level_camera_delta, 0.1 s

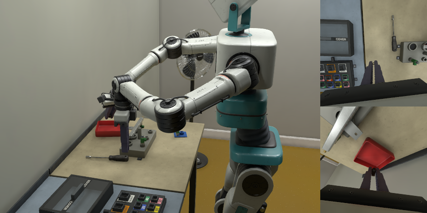R -251 727 1703, -33 79 52, -87 -4 -49, 15. L -134 686 1289, 0 100 0, 10 0 99, 7. Base. Camera 1588, 0 37 93, 100 0 0

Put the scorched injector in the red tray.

R499509500503496498485 L500500500500500500493
